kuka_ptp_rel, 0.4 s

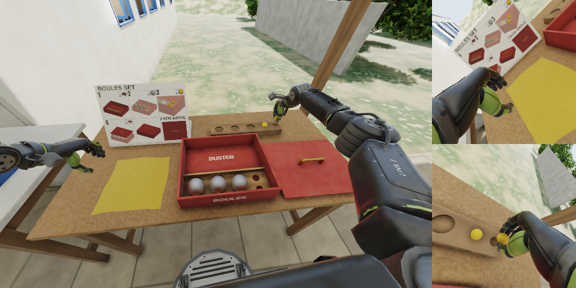R joints 82 40 -85 40 75 -49 17, 691 -443 92, 0 -2 -100, 97 -23 0, 24, tips 15 28 124, 21 66 125, 4 67 125, -13 62 121, -27 64 109. L joints 83 85 -85 115 77 -46 18, 468 356 154, 10 -5 -99, -95 28 -11, 46, tips 15 -17 124, 21 -77 126, 4 -77 125, -12 -78 122, -28 -80 109. Torso joints 390. Base. Head -9 46. Camera 103 -12 560, 68 -11 -72, -16 -99 0

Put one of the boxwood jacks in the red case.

R: PTP_REL {A1 1.57, A2 13.16, A3 1.22, A4 25.96, A5 0.55, A6 -6.35, A7 2.98}
R: GRIP(9.0)
R: SET_thumb({thumb_x 0.6, thumb_y 3.1, thumb_z -0.5})
L: PTP_REL {A1 -0.10, A2 -0.09, A3 -0.09, A4 -0.10, A5 -0.09, A6 0.14, A7 0.02}
L: GRIP(45.3)
SET_torso({t1 0.9})
